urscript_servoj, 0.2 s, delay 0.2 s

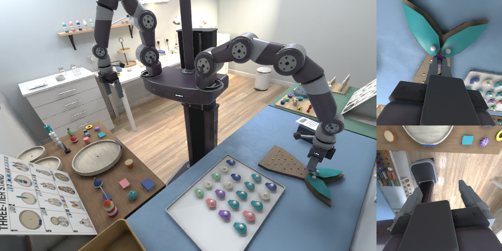R joints 27 -9 32 130 0 27 -27, 259 -288 1099, 0 0 -100, 0 -100 0, 94. L joints 90 65 22 57 0 34 -12, 58 679 870, 0 1 -100, 98 -21 0, 12. Torso joints 836. Base. Camera 753 564 1489, -65 -49 -58, -55 83 -8
servoj([0.4706, -0.1498, 0.5538, 2.2705, 0.0016, 0.4686, -0.4721]) # right
rq_move(0) # right
servoj([1.5759, 1.1421, 0.3919, 1.0010, 0.0038, 0.5986, -0.2154]) # left
rq_move(223) # left
set_torso([0.836])
set_base([0.000, 0.000, 0.0000])

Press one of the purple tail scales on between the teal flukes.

servoj([1.5755, 1.1840, 0.3870, 0.9725, 0.0042, 0.5914, -0.2242]) # left
rq_move(255) # left
set_base([0.000, 0.000, -0.0006])
